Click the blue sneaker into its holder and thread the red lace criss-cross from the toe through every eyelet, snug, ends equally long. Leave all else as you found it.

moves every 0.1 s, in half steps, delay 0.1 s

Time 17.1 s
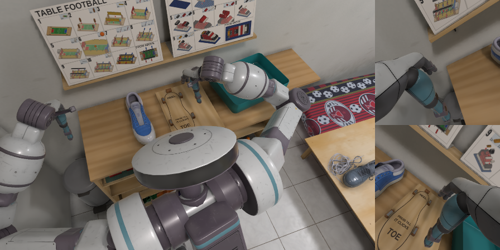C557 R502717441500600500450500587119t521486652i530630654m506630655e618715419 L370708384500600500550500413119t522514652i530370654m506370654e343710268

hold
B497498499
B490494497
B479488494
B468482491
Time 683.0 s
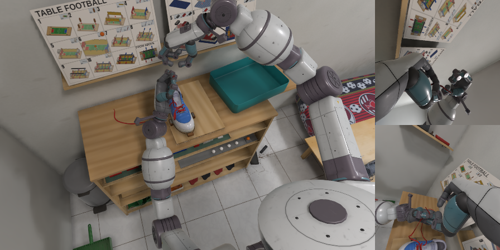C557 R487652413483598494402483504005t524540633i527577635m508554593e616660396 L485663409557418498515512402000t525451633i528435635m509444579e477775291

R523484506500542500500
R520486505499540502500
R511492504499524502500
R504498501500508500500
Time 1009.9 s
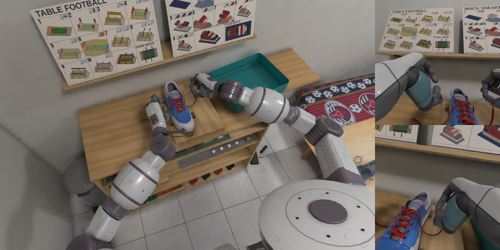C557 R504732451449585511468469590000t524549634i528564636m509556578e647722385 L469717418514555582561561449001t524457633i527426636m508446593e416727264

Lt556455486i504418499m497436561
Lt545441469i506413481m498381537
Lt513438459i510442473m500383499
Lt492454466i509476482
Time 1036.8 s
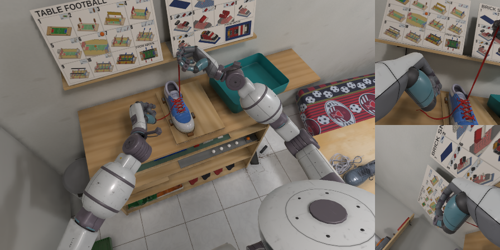C557 R487662428410484458462479590000t524549634i529565636m509556579e629740380 L459712409538558572563541434000t529446600i526440654m508446593e407710249

Lt494536551i496447502
Lt493559543i497447499
Lt495559520i499462496
Lt498535502i500474494
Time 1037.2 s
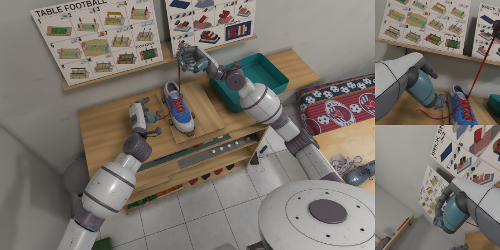C557 R487662428410484458462479590000t524549634i529565636m509556579e629740380 L459712409538558572563541434050t523488654i522389657m508446593e407710249

Lt499515497i500486496
Lt500506498
hold
hold
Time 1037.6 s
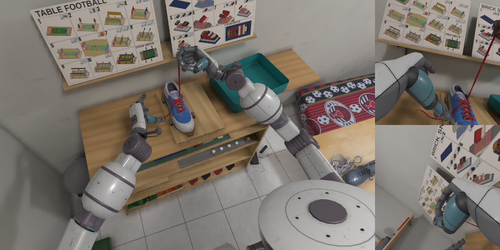C557 R487662428410484458462479590000t524549634i529565636m509556579e629740380 L459712409538558572563541434082t522513652i522374654m508446593e407710249

hold
hold
R500506494497502501500 L498498495498510493500t500492502i500502501
R500514489494504500500t501510495 L495496490497518486500t500489502i500505501
R498518487492506499500e515508493 L492494487495522483500t500487501i500508500
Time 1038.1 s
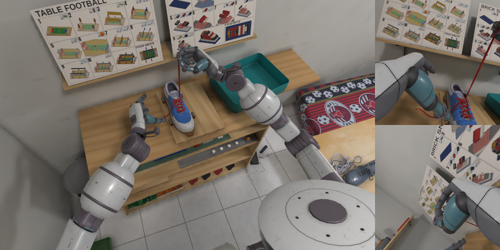C557 R487663427410483459463480591000t524549634i529565636m509556579e629740380 L459712408543557570561538431080t522510652i522375654m508446593e406709248

R499516485492506499500e510514491 L492494487493522483500t499488500i499510500
R499518485494506500500e499524485 L491494488494522481500t499489500i499510500
R498520489494504500500 L493494489494522481500t500489500i500510500
R497516490494504500500 L493494489495520483500t500490498i500510499
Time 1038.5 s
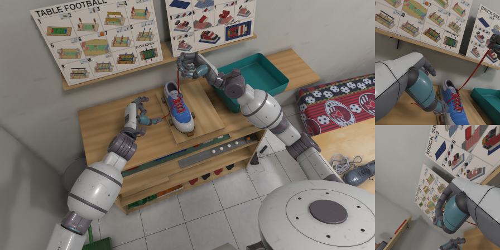C557 R487666424408482464466485593000t524549634i529565636m509556579e631743377 L459710405560553559554528420058t521495653i521387655m508446593e404701244

R500514489494504500500 L493496489497518486500t501490492i500511493
R501512490494504500500 L494496492496516488500t502489484i501510488
R499510491494502500500 L494496494496514488500t503490482i503510484
R498510493496502499500 L496498494497512490500t502493488i503509487
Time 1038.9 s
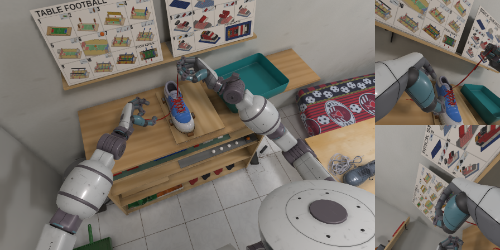C557 R487669423407480468469490595000t524549634i529565636m509556579e628750373 L458709403572548550546520414035t523480642i522403645m508446593e402691242

R498512493496504499500 L496498494497512490500t500493495i502509493
R500514489494504500500 L498498493497516486500t500492498i502509497
R500516487492504499500 L499498491495520483500t500490499i501510499
R498516487492506499500 L498498489494522481500t500494500i501505500
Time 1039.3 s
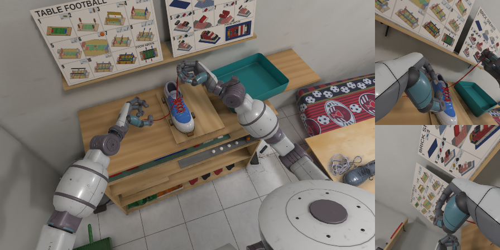C557 R487672421407480471471494596000t524549634i529565636m509556579e625755369 L458709401581543541538514409020t524471633i525414635m508446593e403693243

R498518489494506500500 L498494489496524482500t500495500i500505500
R498518487494506500500 L497496490496524482500t500494500i501504500
R498518487492504499500 L497496490496522482500t500503499i500503499
R498518487492504499500e484526473 L499496491494522481500t500504500i500501500
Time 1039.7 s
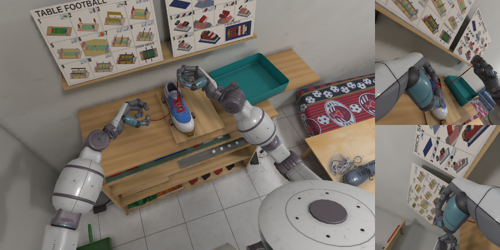C557 R486675418405479476475499597000t524549634i529565636m509556579e620762363 L457707398591533525524507403009t524463633i526421635m508446593e405703245

R500516487491506501500e484524473 L498496493494522481500t500501500i500501500
R501512492e488518481 L504492501496522482500t500497500
Re493508491 L510490508496522482500t500495500
L517492517501512473500t500499500i500501500e523556538
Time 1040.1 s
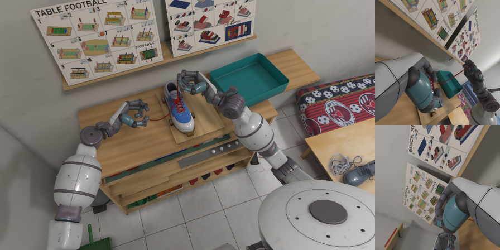C557 R486678416405478480478504598000t524549634i529565636m509556579e617767358 L458705397597521509509502400010t524464633i526422635m508446593e406708251

L520492520509500463500t500497499i500504499m500500498
L526496522515492452500t500499500i500501500m501500500
L533486531517488447500i500501500m500500501
L545486542516486442500t500499501i500498501m500500501e579640535
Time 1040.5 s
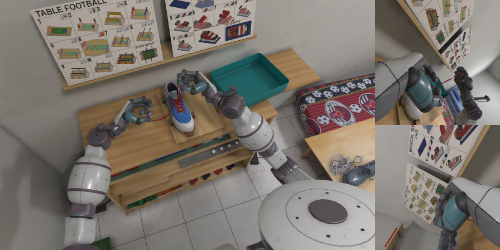C557 R486678416405478479478504597000t524549634i529565636m509556579e617767358 L462702401599493509510507401007t524462633i527424635m509446592e412722257

L549482547518486438500t500499500e602654547
L553484547518488438500
R500500500 L556482539516492442500e634636559
L561482530515498446500e648624562
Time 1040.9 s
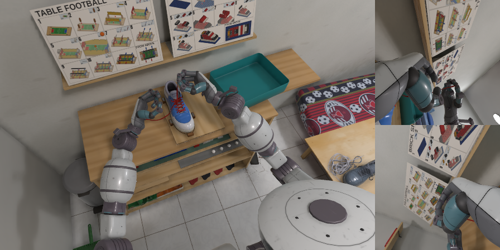C557 R486678417405478480478504597000t524549634i529565636m509556579e617767358 L471696410587452514522512403007t524461633i527423636m509446593e430750266

L567484526513502447500e656610562
L568484522512504449500e659592559
L548488515508504465500e617558540
L521494506504502484500
